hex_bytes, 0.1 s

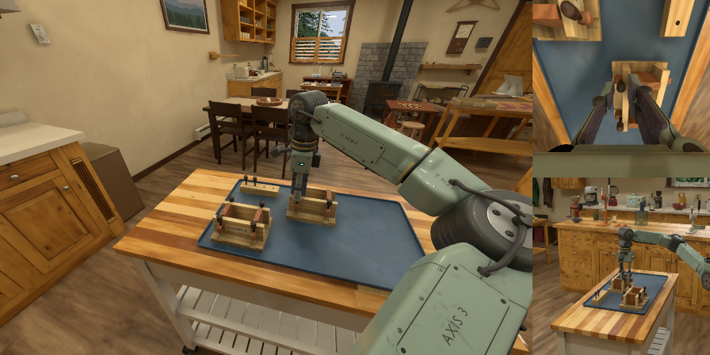R 95 354 463, 0 100 0, 24 0 97, 22. Base. Camera 1370, 0 55 84, 100 0 0

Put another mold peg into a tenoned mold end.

7FE7FA7D4800800800D19800800800
